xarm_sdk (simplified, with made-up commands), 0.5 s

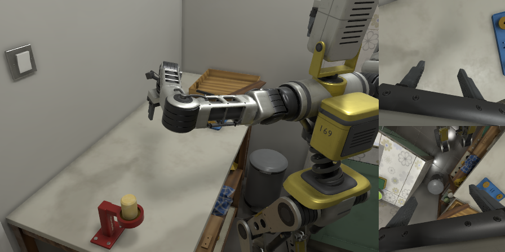R 284 -190 1272, 0 0 -100, 0 100 0, 110. L 382 454 991, 35 7 -94, 19 -98 0, 70. Base. Camera -579 773 1533, 78 -36 -51, -41 -91 2
right.set_servo_cartesian([283.7, -189.8, 1271.8, -180.0, 0.0, 180.0])
right.set_gripper_position(850)
left.set_servo_cartesian([382.2, 454.1, 991.0, -179.9, -20.7, 11.0])
left.set_gripper_position(540)
base.move(0.0, 0.0, 0.0)

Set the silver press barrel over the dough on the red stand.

left.set_servo_cartesian([455.3, 352.3, 986.0, -180.1, -14.3, 20.5])
base.move(-0.2, 0.0, 0.0)
